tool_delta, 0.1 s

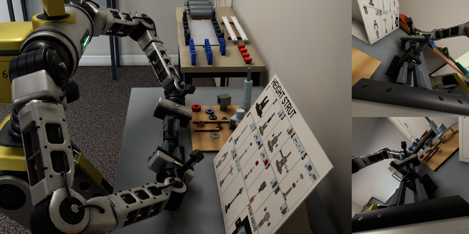R -15 611 986, -1 3 100, 81 59 -1, 27. L -18 615 1074, -8 21 -98, -92 -40 -1, 16. Base. Camera 669, 0 46 89, 100 0 0

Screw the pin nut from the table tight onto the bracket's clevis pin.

R500500500502503448500 L500501501491499460484 B500500500
